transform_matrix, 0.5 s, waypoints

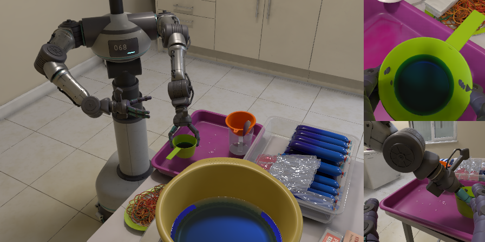R 455 26 149, 24 97 0, 97 -24 -1, 83, tips 0 -50 96, 8 49 97, -8 49 97. L 576 113 71, 72 -10 -69, -14 -99 0, 63, tips 0 39 96, 8 -37 97, -8 -35 97. Camera 1437 -108 755, -80 20 -56, 25 97 -2
right matrix: 0.005 0.971 0.237 0.455 -0.002 -0.237 0.971 0.026 1.000 -0.005 0.001 0.149; gripper: 0.083; thumb: 0.000 -0.050 0.096; index: 0.008 0.049 0.097; middle: -0.008 0.049 0.097
left matrix: 0.685 -0.135 0.716 0.576 -0.094 -0.991 -0.097 0.113 0.722 -0.001 -0.691 0.071; gripper: 0.063; thumb: 0.000 0.039 0.096; index: 0.008 -0.037 0.097; middle: -0.008 -0.035 0.097

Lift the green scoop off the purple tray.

right matrix: 0.004 0.971 0.238 0.454 -0.002 -0.238 0.971 0.026 1.000 -0.005 0.001 0.149
left matrix: 0.687 -0.161 0.709 0.511 -0.111 -0.987 -0.117 0.108 0.718 0.001 -0.696 0.150; gripper: 0.049; thumb: 0.000 0.028 0.097; index: 0.008 -0.027 0.097; middle: -0.008 -0.028 0.097
